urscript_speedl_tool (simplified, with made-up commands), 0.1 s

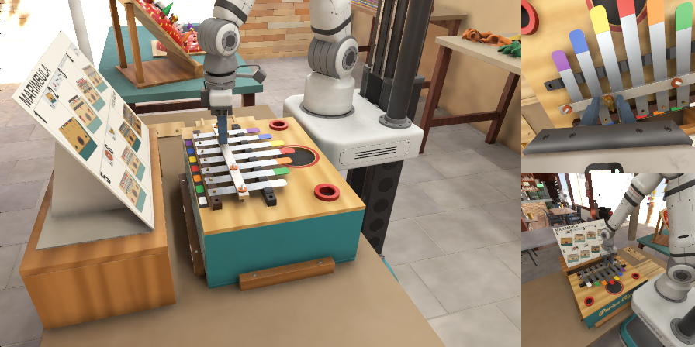R -84 414 826, 0 100 -1, 9 -1 -100, 32. Base. Camera 609, 1 53 85, 100 -1 0

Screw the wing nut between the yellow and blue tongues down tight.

speedl(in_tool([-0.003, 0.000, 0.004, 0.00, 0.00, 0.00]), a=5)
rq_move(255)
set_base([0.000, 0.000, 0.00])
